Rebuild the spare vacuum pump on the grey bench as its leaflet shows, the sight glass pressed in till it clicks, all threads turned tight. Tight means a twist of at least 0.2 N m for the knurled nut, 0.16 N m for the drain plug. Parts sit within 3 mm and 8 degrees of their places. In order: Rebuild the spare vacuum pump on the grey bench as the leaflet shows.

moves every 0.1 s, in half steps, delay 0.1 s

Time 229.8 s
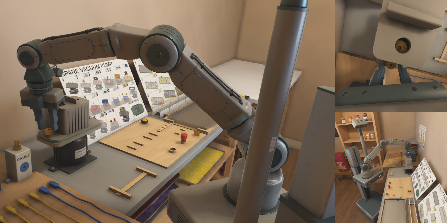C521 R418606462507599511600493503032e499532438

R500500500493386488500
R500500500493386488500
R502500501493384488500
R500498500493384488500
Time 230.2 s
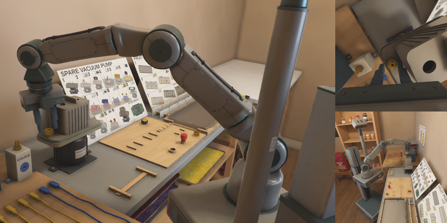C521 R418606462506599511564488576032e500531443

R500500500493384488500
R500500500491384487500
R502500501491386487500
R502500501493386488500
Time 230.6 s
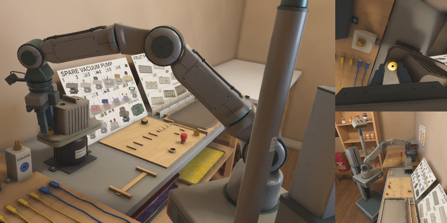C521 R418605462507599510486491599032e500532448

R504502502493384488500
R504506504493384488500
R504510506492384489500
R501510503492384489500e502502519
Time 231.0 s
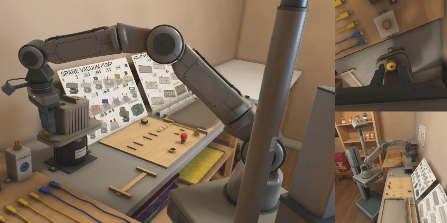C521 R418607462507599510417500556032e501532453

R502510501494392490500
R500506500497432492500
R502502501497474496500
hold
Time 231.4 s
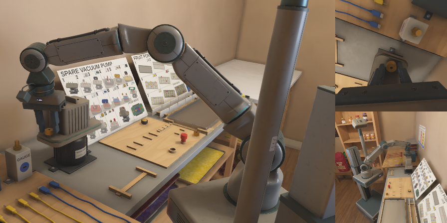C521 R418608462507599510401506508032e501533456

R500500500500500500500
R500500500
R500500500500500500468
hold
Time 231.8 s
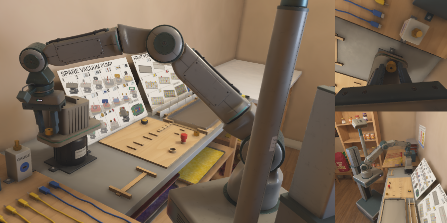C521 R418608462507599510401506508024e501533456

hold
hold
R502498501502508501500
R502500501504546504500
R502500501505588509500
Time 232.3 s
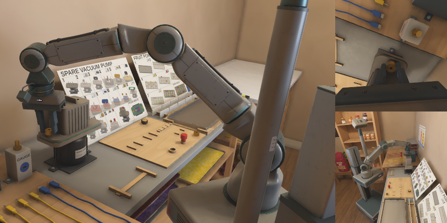C521 R418608462507599510401505513024e501533455

R502500501505612512500
R502498501507616512500
R502498501510616512500
R502498501510616512500
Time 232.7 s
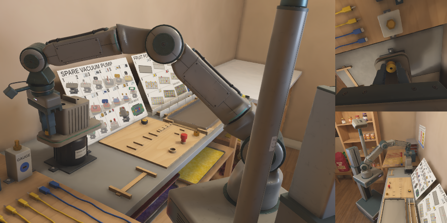C521 R418608462507599509438497579024e501532451

R502498501510618512500
R502498501510618512500
R502500501510618512500
R502500501510616512500
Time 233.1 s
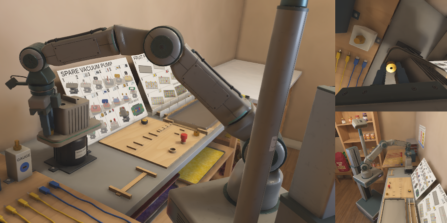C521 R418608463507599509507491599024e500532447

R502500501510616512500
R502500501510616512500
R503500499510616512500
R503500499508616511500
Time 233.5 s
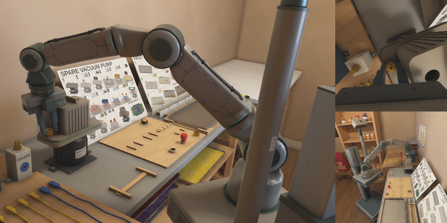C521 R418608463506599510585490552024e500531440

R503500499508616511500
R502500501507614512500
R502500501507614512500
R502500501507616512500
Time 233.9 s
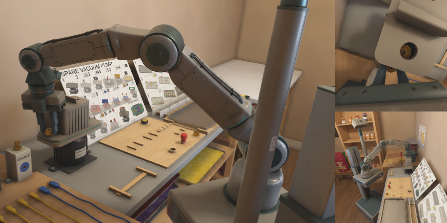C521 R418608463506599511598496482024e499532437

R502500501507616512500e493512470
R503500499507608512500
R502500501505570507500
hold
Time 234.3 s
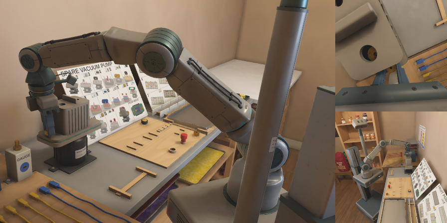C521 R418608463507599510548505412024e497535431

hold
R502498501502500501500
hold
R502498501502500501510
R502498501502500501508
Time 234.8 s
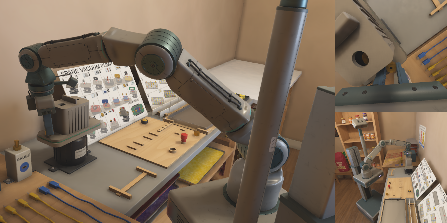C521 R418608463507599509543505410029e497535431

hold
R500500500
R500500500501492498500
R500496500498452495500
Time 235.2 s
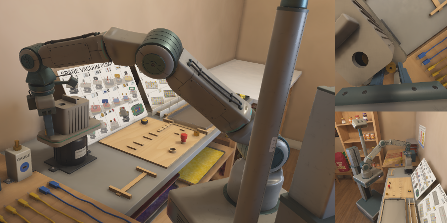C521 R419608463507599510545506411032e497535431

R498492499495410491500
R498488499492390489500
R498486495492386489500
R498490495493384488500
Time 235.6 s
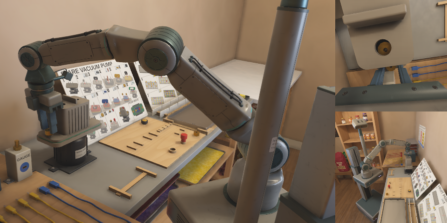C521 R418606462507599510588499452032e498533434

R498496495493384488500
R496500498493384488500
R500500500493384488500
R500498500493384488500
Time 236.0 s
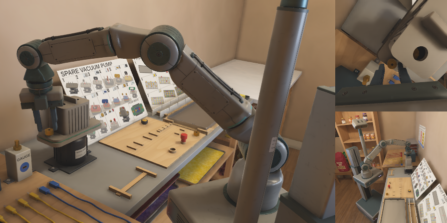C521 R418606462506599510594490533032e499532439

R500500500493384488500
R500500500493386488500
R502500501493386488500
R501500498493384488500
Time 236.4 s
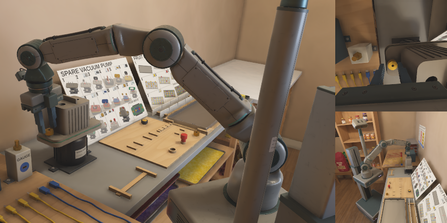C521 R418606461506599510538488592032e500532444

R500500500493384488500
R502500501493384488500
R504500504493384488500
R504506504493384488500
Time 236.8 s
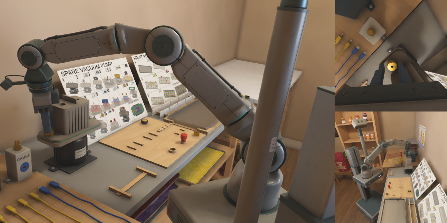C521 R418606462507599510447495585032e501532450

R504510504493386488500
R503512504493386488500
R501510503492392489500
R500506500495430493500
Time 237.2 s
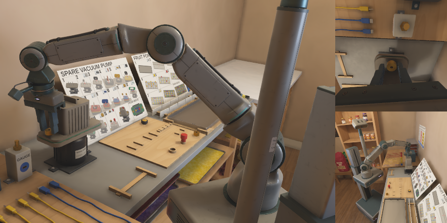C521 R418608462507599510402505520032e501533455

R500502500499472497500
hold
hold
hold
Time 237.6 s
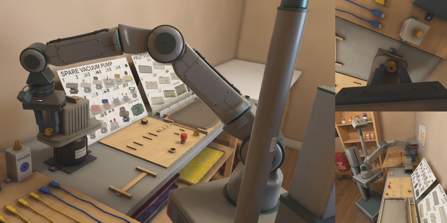C521 R418608462507599510400506508032e501533456

hold
R500500500500500500468
hold
hold
hold
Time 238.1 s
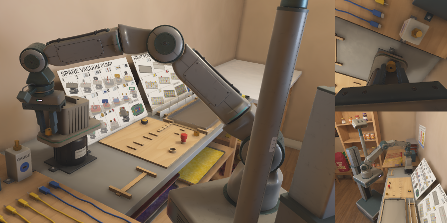C521 R418608462507599510400506508024e501533456

R502500501501526503500
R502500501504570506500
R502500501506602510500
R502500501508614511500
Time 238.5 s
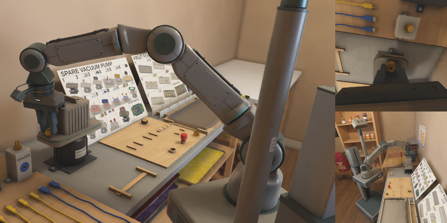C521 R418608462507599509412502547024e501533454

R502500501507616512500e498492468
R502500501509618513500
R502500501509618513500
R502498501510616512500
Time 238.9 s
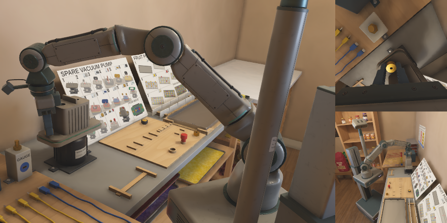C521 R418608462506599509476493597024e500532448

R502498501510616512500
R503498499510616512500
R503500499510616512500
R503500499508616511500
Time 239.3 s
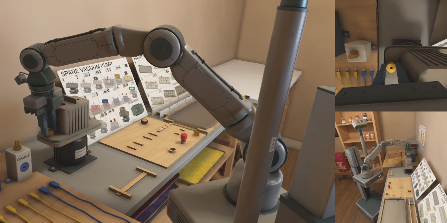C521 R418608463506599509556489582025e500532443

R503500499508616511500
R503500499508616511500
R503500499508616511500
R503500499508616511500
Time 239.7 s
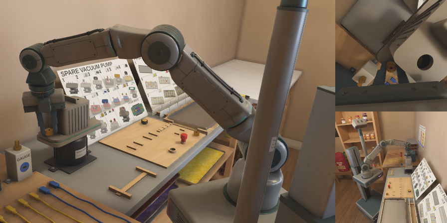C521 R418608463506599510597492523024e499532439

R503500499508616511500
R503500499507616512500
R503500499507616512500
R502500501507616512500
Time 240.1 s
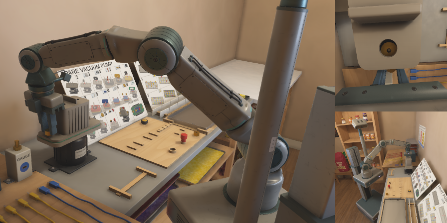C521 R418608463507599510576501435024e498534433

R502498501506590510500
R500498500506546505500
R500498500504514502500
hold
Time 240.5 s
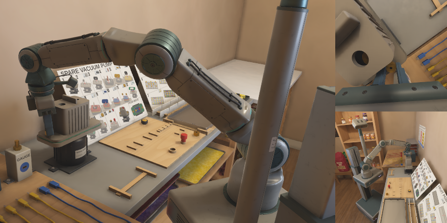C521 R418608463507599510544506410024e497535431

hold
R500498500502500501510
R500498500502500501508
hold
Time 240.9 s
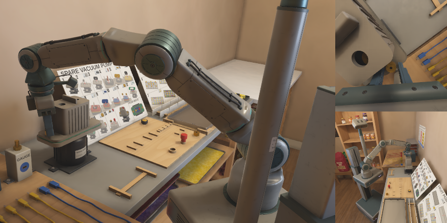C521 R418608463507599510543506410033e497535431

R502500501
R502498501498474499500
R500494500495430493500
R500490500494398490500
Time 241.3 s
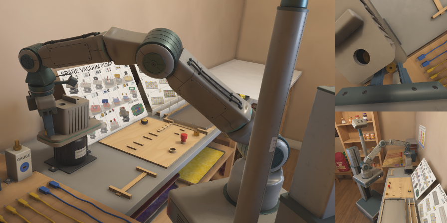C521 R418608463507599510562504421032e498534432

R497488496493386488500
R498488495493384488500
R496494494493384488500
R497498496493384488500
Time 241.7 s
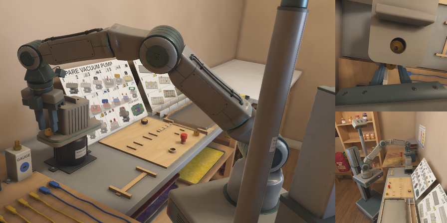C521 R418606462507599511600494492032e499532437

R500498500493384488500
R500500500493386488500
R500500500493386488500e503498517
R500500500493384488500
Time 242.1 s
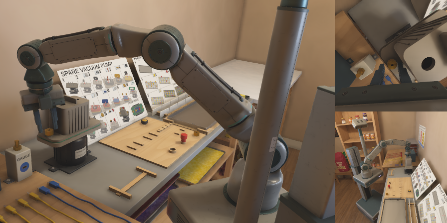C521 R418606462506599511572488568032e500532441

R501500498493384488500
R502500501493384488500
R502500501493384488500
R502500501493384488500
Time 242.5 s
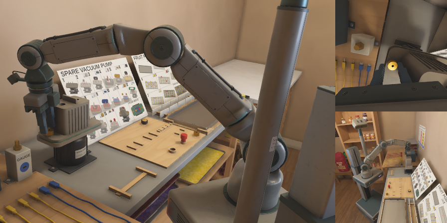C521 R418606461506599510497490599032e500532446

R502500501493386488500
R503502504493386488500
R504506506493384488500
R504510504493384488500
